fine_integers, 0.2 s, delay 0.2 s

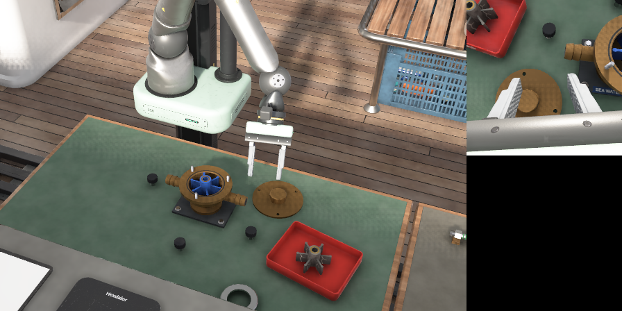R 399 434 99, 60 13 -79, 22 -98 0, 58. Camera 1408 740 1081, -70 -27 -66, -37 93 1
39937,43382,9863,-28882,-3211,-10009,5833

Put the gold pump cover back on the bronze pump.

38068,46724,4945,-28436,-4568,-9857,5833
